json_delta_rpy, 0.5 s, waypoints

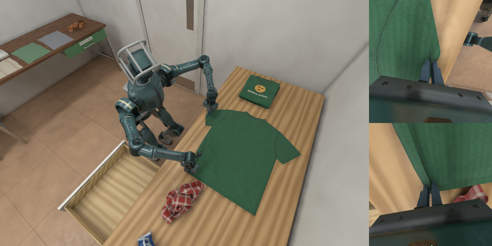R 584 -275 814, 0 0 -100, 100 0 0, 7. L 458 225 815, 1 -1 -100, -100 0 -1, 6. Base. Camera 790 -587 1902, -34 46 -82, 84 55 -4

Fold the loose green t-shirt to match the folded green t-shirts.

{"right": {"position": {"x": -5.6, "y": -0.8, "z": 1.0}, "rotation": {"roll": 0.1, "pitch": 0.5, "yaw": -0.3}, "grip": 0.06}, "left": {"position": {"x": -5.1, "y": 0.6, "z": 6.0}, "rotation": {"roll": -0.1, "pitch": -0.2, "yaw": 0.0}}}
